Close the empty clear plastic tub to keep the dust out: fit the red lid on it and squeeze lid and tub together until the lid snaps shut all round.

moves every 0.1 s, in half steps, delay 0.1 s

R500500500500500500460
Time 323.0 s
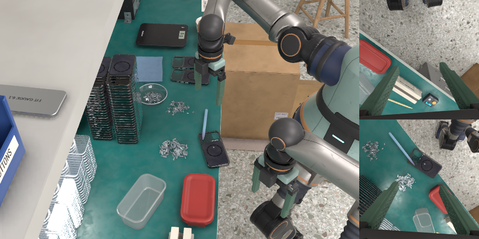C545 R518708480500600500564500423080e538652549 L549710389499600500563500423080e607661348

R501510489500496500460
R502524472499492502460
R504534455496486503468
R504536444496480503500
R503538437496476503500
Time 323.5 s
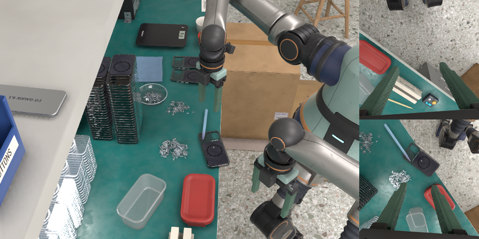C545 R518714472498600499571500430039e532648542 L549710389499600500563500423080e607661348

R505540429494472504500
R504540422491466505500
R506540423491464505500
R506544423491462505500
R505550425489462504500
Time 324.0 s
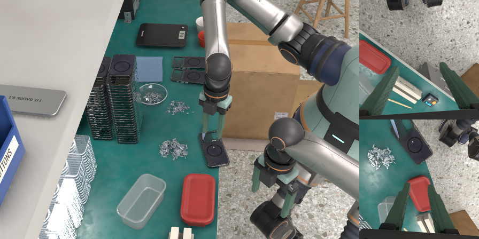C545 R519725454496600494588500452034e525637525 L549710389499600500563500423080e607661348

R505556429490462502500
R506570436490464502500
R504582444490464502500
R501584461490472502500
R500574478493482501500
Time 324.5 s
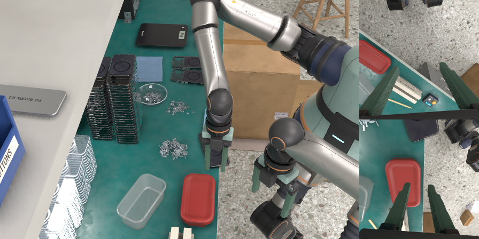C545 R521746436498599484599500486034e514641501 L549710389499600500563500423080e607661348

R499558488496490500500
R498542495
R498524499499500502500
hold
hold
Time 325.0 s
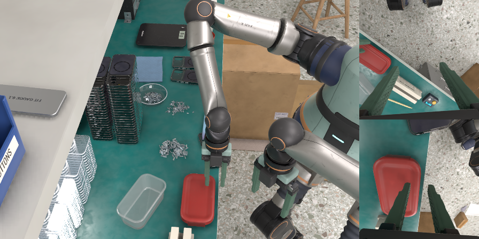C545 R521755435498598483600500490034e512646495 L549710389499600500563500423080e607661348

hold
R498502504
R497502507500498500500
R496502509
R496502509500498500500
R497506507
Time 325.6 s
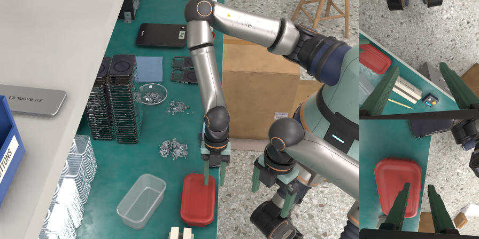C545 R520756436498598483600500491034e512647496 L549710389499600500563500423080e607661348

R499510502
R500512500
R500510500
R500508500
R500508500
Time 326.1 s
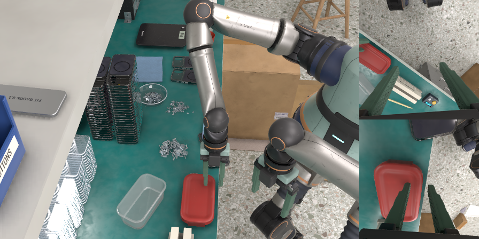C545 R520758437499598483600500492034e511648496 L549710389499600500563500423080e607661348

R500508500
R500508500
R498506499
R500500500
hold
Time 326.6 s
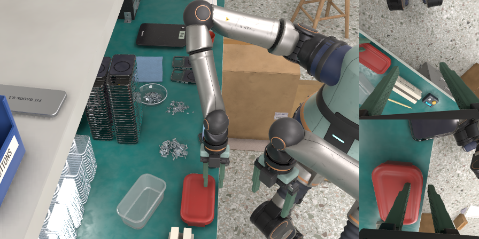C545 R520760437498598483600500492034e511649495 L549710389499600500563500423080e607661348

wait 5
R498500499
R498500499500500500466
hold
hold
hold
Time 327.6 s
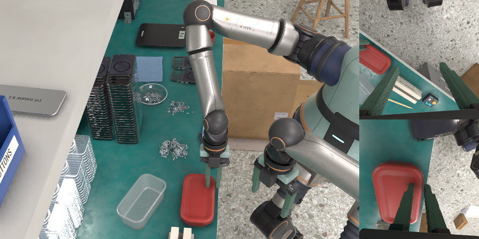C545 R520760437498598483600500492012e511649495 L549710389499600500563500423080e607661348

hold
hold
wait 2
R500482500
R500462500
R502440501
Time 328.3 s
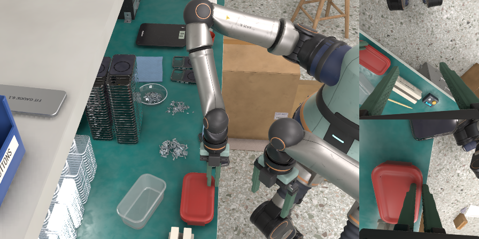C545 R520756437498598483600500491011e512646497 L549710389499600500563500423080e607661348

R497426501
R476424495501508503500
R451432486501518507500
R431458478501526512500
R420486473500530513500
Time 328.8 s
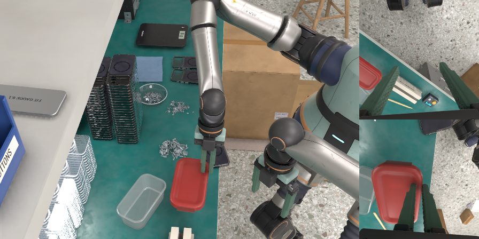C545 R510738434492598484598505479011e516638502 L549710389499600500563500423080e607661348

R416504471499532515500e491512467
R416510471498532514500e485526471
R423514476498528514500e488522470
R430516480497522512500
R450518485498514508500
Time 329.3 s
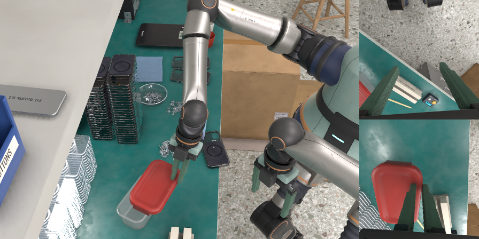C545 R490740428477596487588515456011e514641495 L549710389499600500563500423080e607660348

R469518492498508504500
R485512495
R496504498499500502500
R500500500
hold
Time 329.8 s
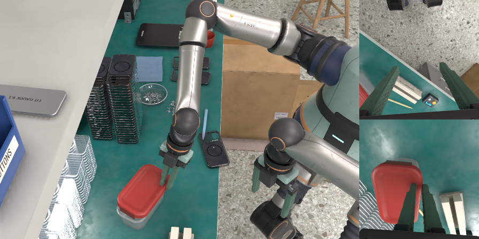C545 R484743427473595487586517451011e513644490 L549710389499600500563500423080e607661348

hold
R497506501
R496512500
R496514498
R498514499
R497508496
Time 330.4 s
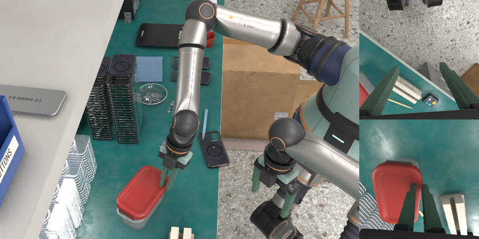C545 R484746427473596487586517451011e512646489 L549710389499600500563500423080e607661348

R497502492503500499500
R495502491508500497500
R496504494512500494500
R499504497509500495500
R500506500
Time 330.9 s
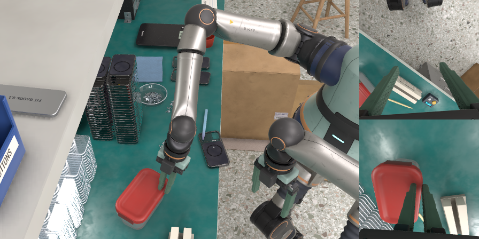C545 R483747425476597493586518452011e512647485 L549710389499600500563500423080e607661348

R496504503
R491500505498500499500
R491500505494500490500
R494502504490500484500
R494504504490500480500e495512520
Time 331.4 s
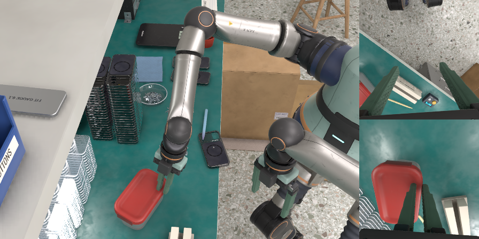C545 R481748426481598491587512452011e511650488 L549710389499600500563500423080e607661347

R496504503489500481500e499500506
R497504501493500488500
R498504499
hold
hold
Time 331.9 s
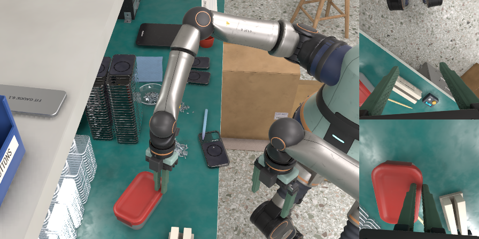C545 R480749427492598485588500452011e511650489 L549710389499600500563500423080e607661348

hold
R500500500500500500510
R500500500500500500509
hold
hold
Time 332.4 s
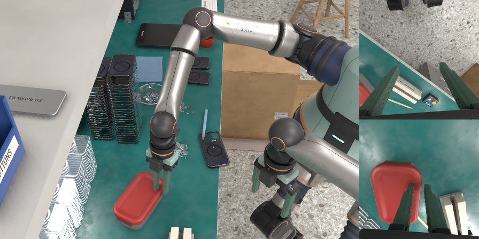C545 R480749426491598485588500452020e511650489 L549710389499600500563500423080e607661348

R500496500
R500486500
R487480498497500505500
R468486493490500517500
R453492491486502524500
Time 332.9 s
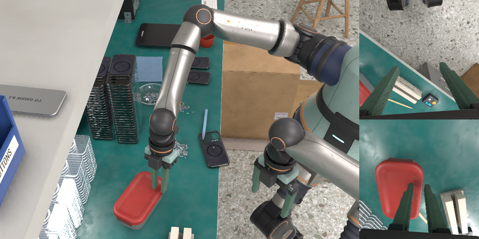C545 R478746426488598483587502452020e511649490 L549710389499600500563500423080e607661348

R447494490484502525500
R447498490484500525500e500500509
R449502491484500528500e497508505
R461508493488500521500e498506499
R482512496493500510500e498506495
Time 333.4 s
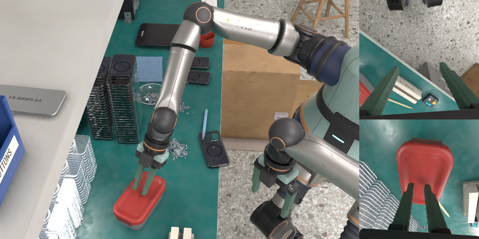C545 R464746424465588469585517450020e511649492 L549710389499600500563500423080e607661348

R495516497
R500518500
R500516500
R501522503e499506488
R499524502e500504482
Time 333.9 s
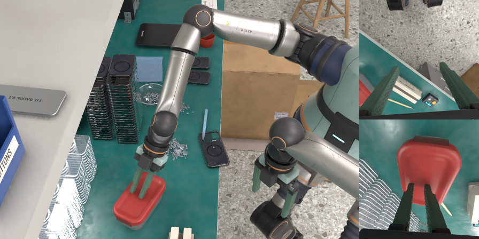C545 R464748423463587467585518450019e511650490 L550709389499600500563500423080e607661348

hold
hold
R501506503
R501482503504500497540
R503444504503500499540
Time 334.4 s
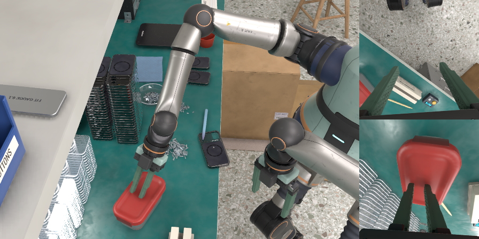C545 R464747423464588468585517450025e511648491 L549710389500600500563500423080e607661348

R505412503500500500540
R514406509500500500540
R524414516502500501537
R543432527
R557448534
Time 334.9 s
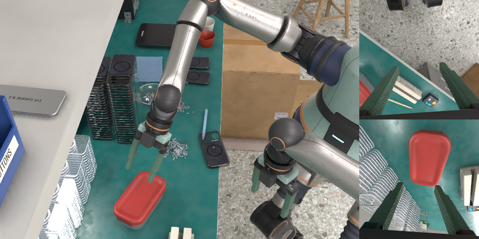C545 R469724427463587468585518450070e517636502 L549710389499600500563500423080e607661348

R555470533
R541490526
R524500516
hold
hold
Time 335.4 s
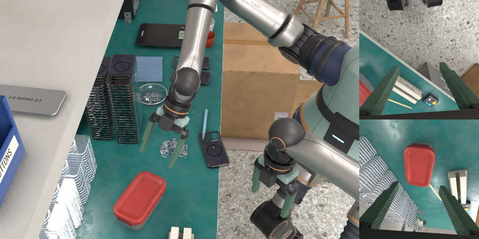C545 R479720432463587468585517450080e521632509 L549710389499600500563500423080e607661348

hold
hold
hold
hold
hold
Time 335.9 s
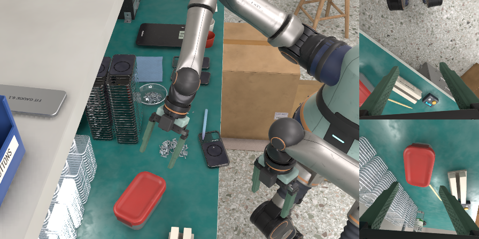C545 R479720432463588468585517450080e521632509 L549710389499600500563500423080e607661348

hold
hold
hold
hold
hold
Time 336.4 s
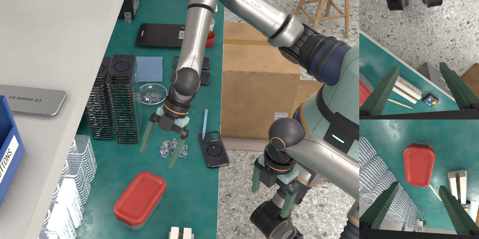C545 R479720432463588468585517450080e521632509 L549710389499600500563500423080e607661348

done
